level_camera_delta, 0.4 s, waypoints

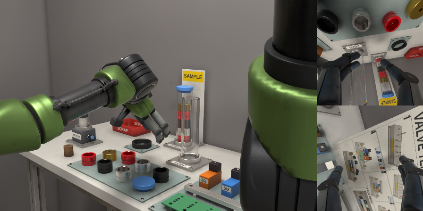R 283 162 647, 34 69 64, 63 -67 40, 126, tips 0 -75 146, 12 74 147, -12 74 147. L -12 234 804, 36 79 50, -61 -21 77, 47, tips 0 33 145, 12 -31 146, -12 -31 146. Camera 335, 0 20 98, 100 0 0

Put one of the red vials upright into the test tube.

R500500500500500500500i500500500m500500500 L452523519465525535501t500500500i500499500m500500500
